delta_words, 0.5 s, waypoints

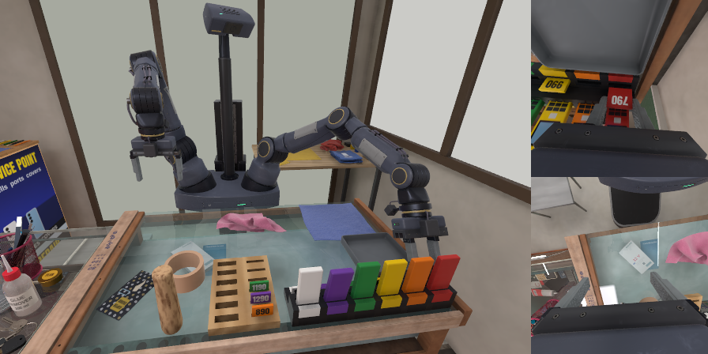R -319 304 690, 0 100 0, 100 0 8, 110. L 388 423 445, 8 82 -57, 99 0 14, 43. Base. Camera 1405, 1 40 92, 100 -2 0

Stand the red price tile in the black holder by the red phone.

R right 0 L left 1 down 3 close 5 B500500500
